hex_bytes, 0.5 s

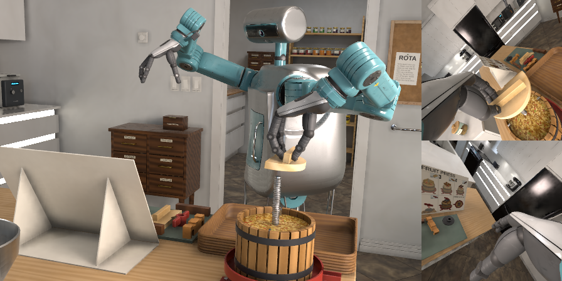R -165 83 1592, 0 100 0, -99 0 -14, 96, tips 15 -12 123, 21 106 124, 4 106 125. L 165 191 952, -11 99 4, 93 12 -34, 8, tips 15 -34 124, 24 -58 125, 6 -58 125. Base. Camera 506, 0 18 98, 100 -3 0

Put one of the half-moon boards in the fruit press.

8008008008008008000008008008008008008008008008007A492EBCB7F4809804FFF800800800800800800800800800800800800
